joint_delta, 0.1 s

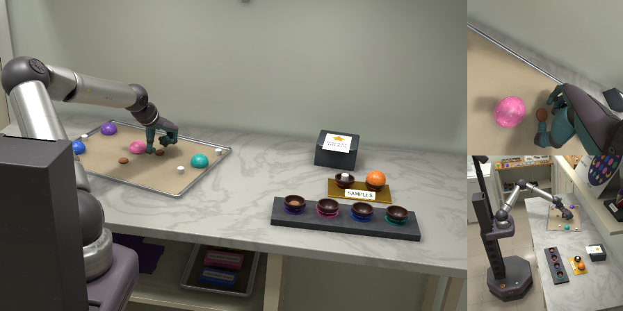R joints -39 57 -58 84 50 31 0, 687 4 17, 0 0 -100, 89 -45 0, 24, tips 17 20 106, 16 74 108, 6 44 74, -10 40 66, -22 39 59. Torso joints 614. Base. Camera -783 -416 763, 89 12 -45, 15 -99 4

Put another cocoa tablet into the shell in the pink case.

R501502503501502497499501t500500500i500500500m500500500r500500500l500500499 B500500500
